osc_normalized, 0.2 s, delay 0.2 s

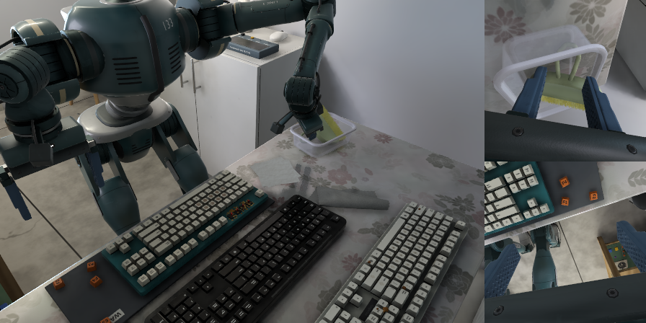R 375 -319 198, 0 0 -100, 0 -100 0, 110. L 377 317 71, -25 54 -80, -87 24 43, 42. Base. Camera 912 -395 599, -61 53 -59, 66 75 0

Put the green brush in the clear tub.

[0.000, 0.000, 0.000, 0.000, 0.000, 0.000, -1.00, -0.033, 0.048, -0.068, 0.010, 0.001, 0.006, 0.25, 0.000, 0.000, 0.000]
